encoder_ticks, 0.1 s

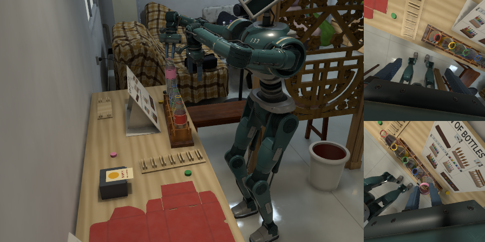R joints 84 71 -62 110 -81 94 -12, 435 -308 375, 19 23 -95, 78 -62 1, 24. L joints 105 19 -86 97 106 -97 79, 413 25 380, 0 0 -100, 0 -100 0, 110. Torso joints 470. Base. Camera 952 1461 971, -27 -83 -48, -94 33 -4
3001,2859,1343,3298,1129,3120,1917,24,3245,2269,1073,3151,3249,941,2949,110,470,0,0,2048

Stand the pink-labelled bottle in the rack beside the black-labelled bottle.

2941,2895,1325,3338,1105,3052,1908,18,3245,2269,1073,3152,3248,941,2949,110,470,0,0,2048
